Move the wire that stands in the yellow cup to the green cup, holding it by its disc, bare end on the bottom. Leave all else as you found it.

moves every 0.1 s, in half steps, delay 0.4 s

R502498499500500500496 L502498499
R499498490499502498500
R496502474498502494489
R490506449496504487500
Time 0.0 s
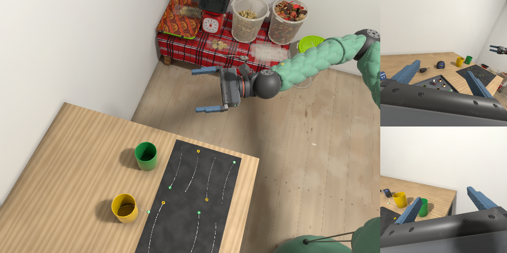C561 R507694390401507492490475596110e668712458 L481697188445507583583502555110e591786116

R482512422493508477489
R478516404492512473500
R476518397491512471489
R476518397491510471500 L504496499
R478518396491510471489
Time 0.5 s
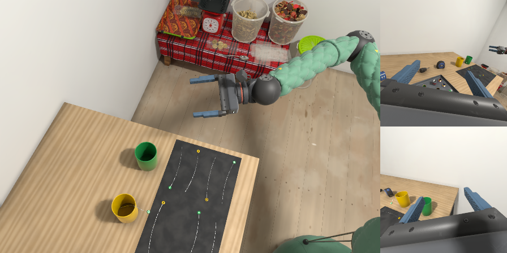C561 R505695382401514494491478597087e662713458 L481697188445507583583502555110e591786116

R478520396491512471500
R476522398491512471489
R474524397492510473500
R473526400492510473490 L503496501
R473530402492510473500
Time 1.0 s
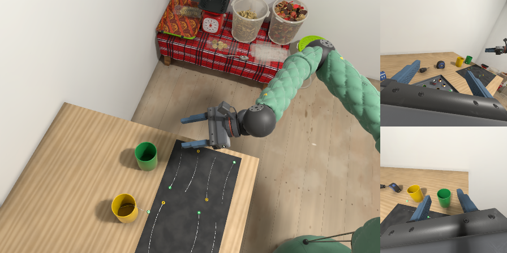C561 R498701355408539502497488599063e626717450 L481697188445507583583502555110e591786116

R472532404492510475500
R469538409493510477500
R465542410491510478500
R464550425493508479500
R466552452495506483497
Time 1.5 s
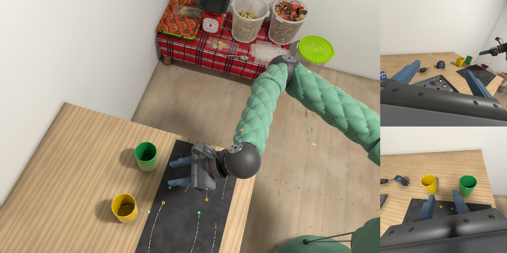C561 R491709327421561506504495600042e591718431 L480697188445507583583502555110e591786116

R475542474494504489497
R489522491496502495497
R498504501
R501498502
hold
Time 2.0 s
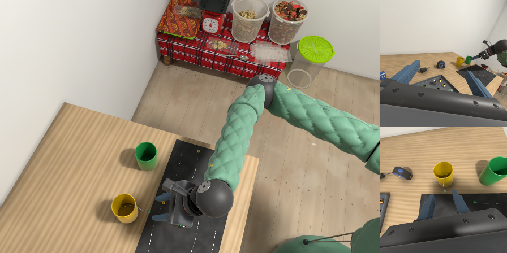C561 R481722308435576508511499599041e570721411 L480697188445507583583502555110e591785116

hold
R503498501
hold
hold
hold
hold
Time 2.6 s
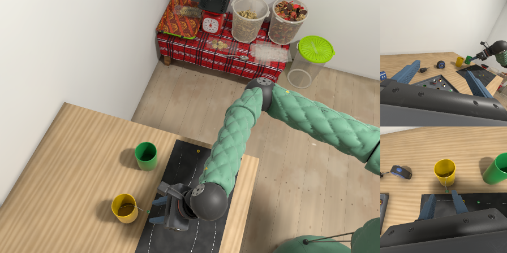C561 R480724307436576507512500599039e569722409 L481697188445507583583502555110e591785116

R503496501
R505494503
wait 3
R498508507
R492520513
R485532513
R484538509
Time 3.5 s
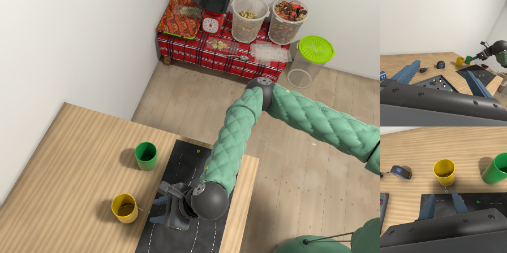C561 R480724307436576507512500599039e569722409 L481697188445507583583502555110e591785116

R485536505
R487530504
R490518503
R496508501
R500500500
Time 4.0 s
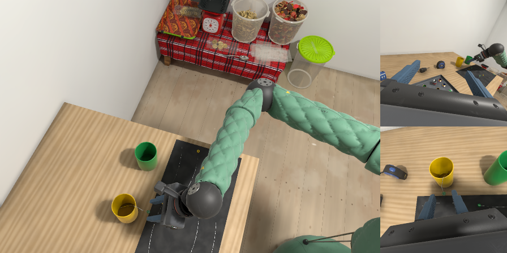C561 R477731310436576507512500599039e571726410 L481697188445507583583502555110e591785116

hold
R503496501500500500468
hold
hold
hold
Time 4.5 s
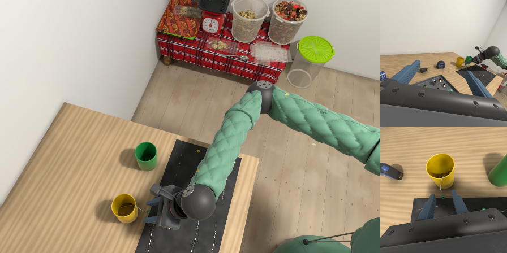C561 R474736310436576507512500599039e571728410 L481697188445507583583502555110e591785116

hold
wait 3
R506484500
R510468499
R514444498e486482490
R518428496e484474490
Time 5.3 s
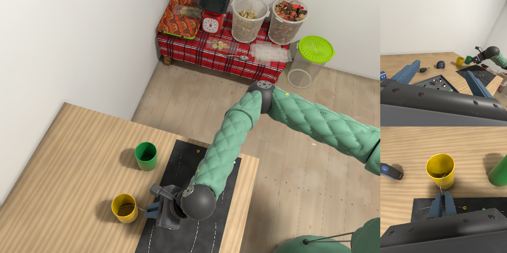C561 R474736310436577507512500599009e571728410 L481697188445507583583502555110e591785116

R520412496e482462491
R521402500e483454493
R524410517
R525430540499502498500
R529456571499504498500
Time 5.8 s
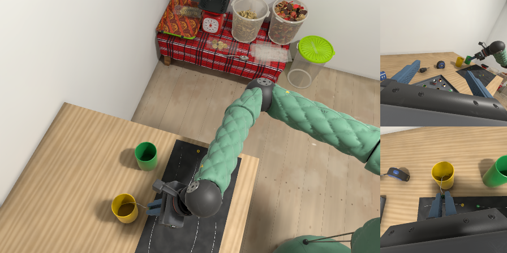C561 R477723309436576507512500599009e570724410 L480697188445507583583502555110e591786116

R532484588499504498500
R533498599499502496500
R531498599499502496500
R533502597499504496500
R531506591
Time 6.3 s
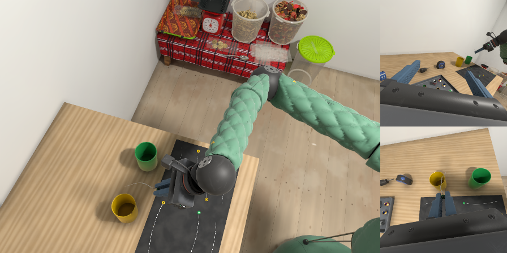C561 R483706320437577508514500599009e572713415 L481697188445507583583502555110e591785116

R525514574499502498500
R519522555
R510516532
R504506513
R503500503
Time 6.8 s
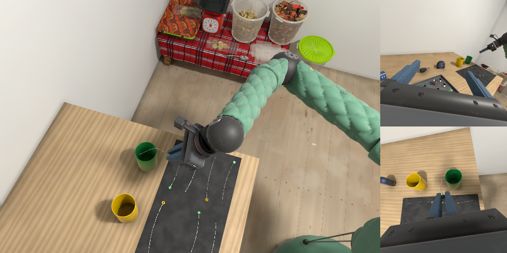C561 R491707345439579509516501599009e591714431 L481697188445507583583502555110e591785116

hold
hold
hold
R501510502
R497524503499500498500
R493546504
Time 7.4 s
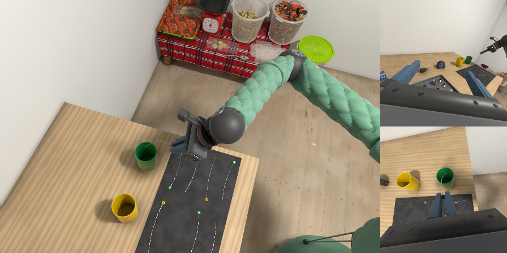C561 R493711350440579509516501599009e598716436 L480697188445507583583502555110e591786116

R489560504499502498500
R487568504
R489560506
R491552505
R493542504e502530493
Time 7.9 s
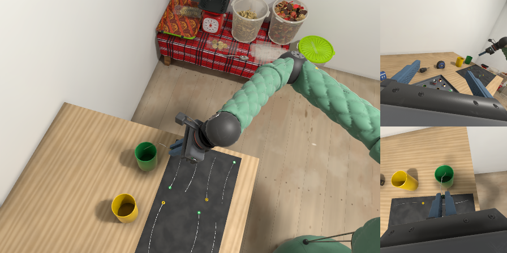C561 R491718351440580509516501599009e599719436 L481697188445507583583502555110e591785116

R495528504e500524494
R497520503
R501512502
R503506501
hold
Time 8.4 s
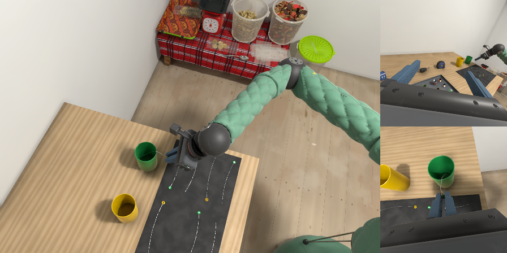C561 R488733352441580509517501599009e601726435 L481697188445507583583502555110e591785116

hold
hold
R501496502500500500531
hold
hold
hold
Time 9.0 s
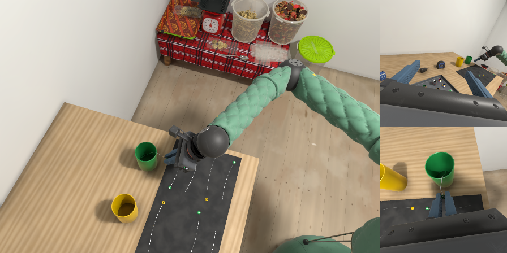C561 R487736352441580510517501599009e602729435 L481697188445507583583502555110e591786116

R508492500500500500507
R514482498
R522468497500500500516
R530454497
R536438495501500502529
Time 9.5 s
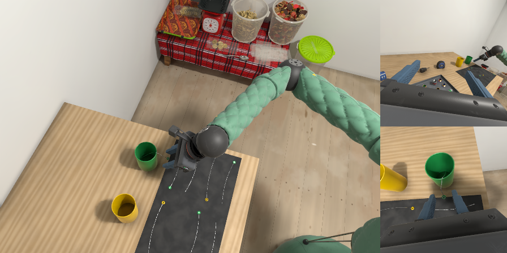C561 R487736352441580510517501599047e602728435 L480697188445507583583502555110e591786116

R538426494
R537424497500500500524
R530436497
R522456497
R513478500
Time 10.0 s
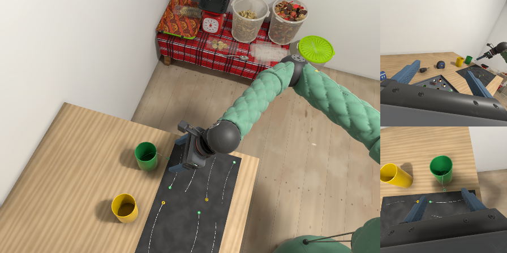C561 R494724351441580510517500599092e602724437 L481697188445507583583502555110e591786116

hold
hold
hold
hold
hold
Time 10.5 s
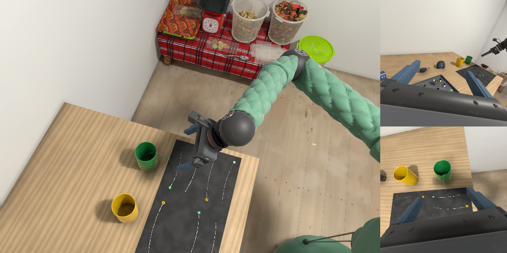C561 R500712350441580510517500599108e601717438 L480697188445507583583502555110e591786116

hold
hold
hold
hold
hold
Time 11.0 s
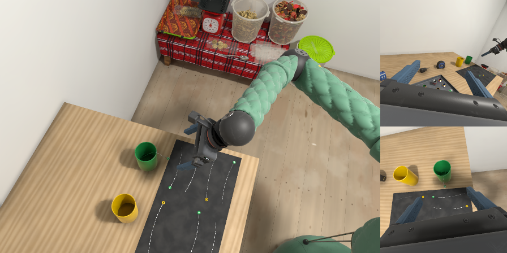C561 R500713350441580510517500599108e601717438 L481697188445507583583502555110e591786116

hold
hold
hold
hold
hold
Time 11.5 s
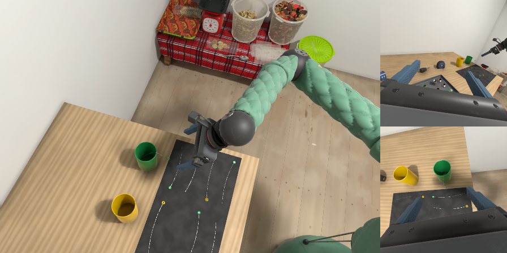C561 R500713350441580510517500599108e601717438 L481697188445507583583502555110e591786116

done
